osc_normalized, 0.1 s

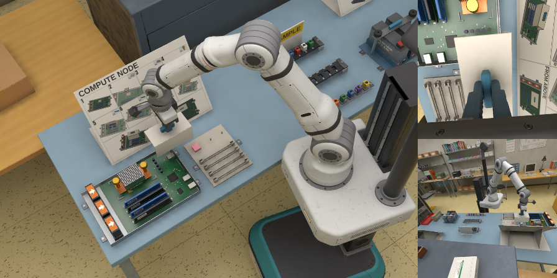R 482 -298 179, -1 0 -100, 23 -97 0, 11. Base. Camera 578 657 1558, -13 -52 -84, -94 33 -6

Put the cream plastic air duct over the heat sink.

[0.164, 0.059, -0.001, 0.000, 0.000, 0.000, 1.00, 0.000, 0.000, 0.000]
